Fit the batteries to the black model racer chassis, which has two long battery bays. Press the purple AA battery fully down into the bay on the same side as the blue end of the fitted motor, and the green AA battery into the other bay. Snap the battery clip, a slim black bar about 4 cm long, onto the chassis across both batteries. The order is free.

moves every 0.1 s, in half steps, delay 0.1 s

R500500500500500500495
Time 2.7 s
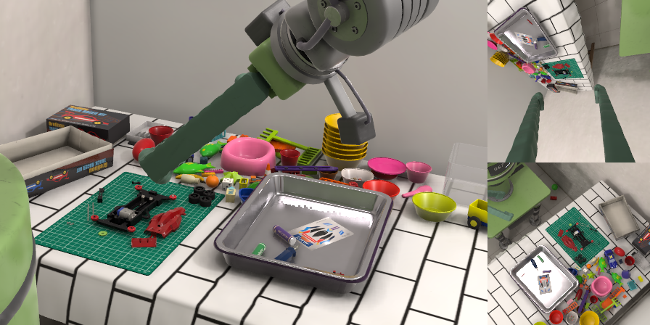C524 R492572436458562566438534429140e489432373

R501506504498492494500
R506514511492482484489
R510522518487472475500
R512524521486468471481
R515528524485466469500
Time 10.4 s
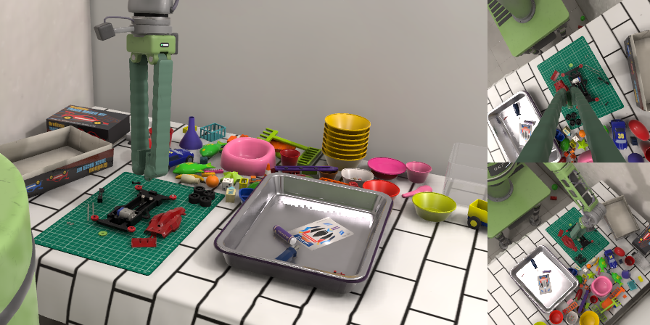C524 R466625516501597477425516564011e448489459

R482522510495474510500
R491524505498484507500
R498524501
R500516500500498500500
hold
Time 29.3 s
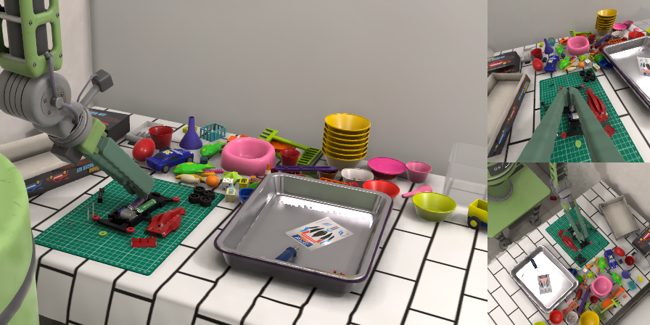C524 R462636527535571562587500451000e432483459

R499520504
R498522501
R498528501
R497526499
hold
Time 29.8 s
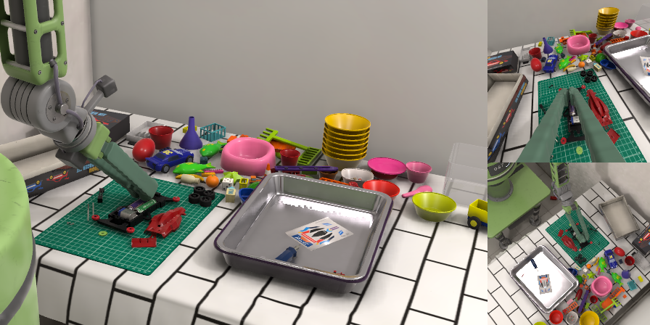C524 R463639528535570562587500451000e432486460

hold
R497496499
R496474499498500501510
R491462505502508495508
R483466506504516488516
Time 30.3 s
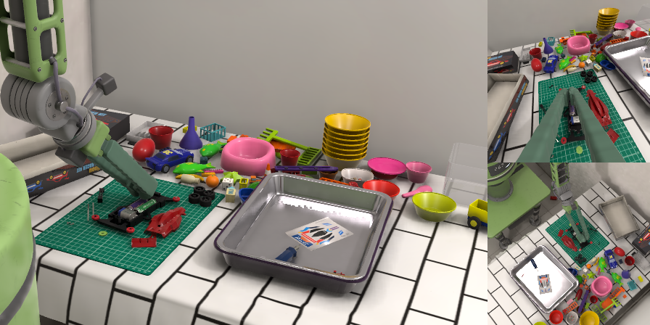C524 R462637528535571561587499451000e432484459

R478478510506522481500
R477484508505526479522
R477486506507530483500
R477486506507532485525
R477490506507534489500
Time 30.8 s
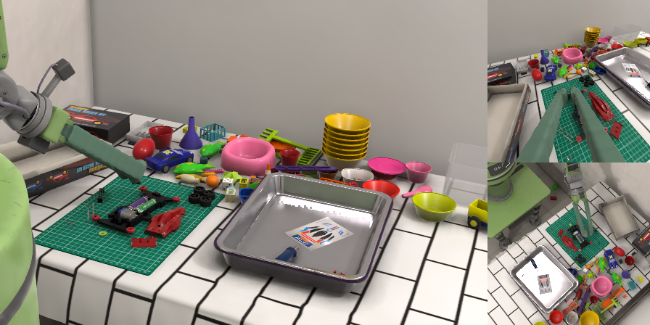C524 R457630530557561555574491434010e413487460

R476490504506534494520
R480492503506534498500
R482492502505534502508
R484494502504534505500
R482496502505534509507
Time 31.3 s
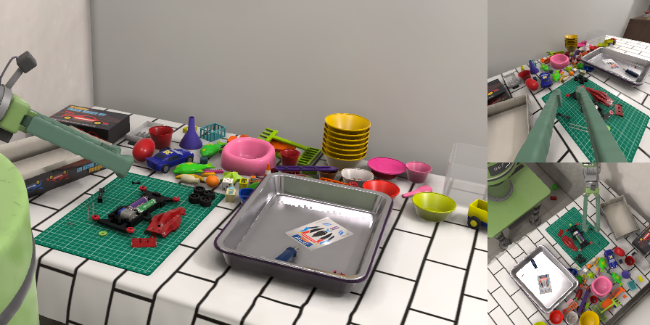C524 R450628531575555537549492413042e399495459

R484498502504532511500
R484498503503530514505
R484502503503528516500
R485508501503526514500
R492522501501516510500
